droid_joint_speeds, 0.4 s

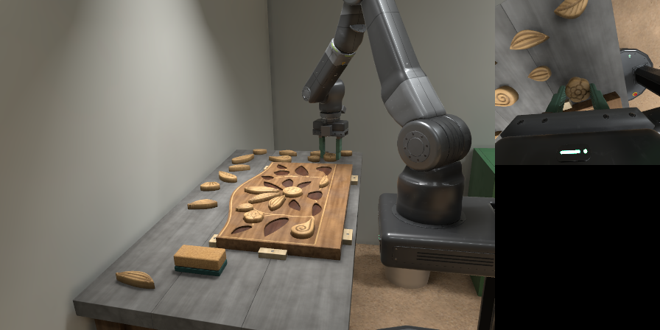R joints 45 39 97 0 44 61, 326 -363 842, 0 0 -100, -96 29 0, 45. Torso joints 412. Base. Camera 213 954 1259, 29 -90 -32, -96 -28 -7

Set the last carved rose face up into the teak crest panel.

[-0.29, -0.15, 0.02, 0.00, 0.13, 0.86, 0.67, 0.000, 0.000, 0.000, 0.000]
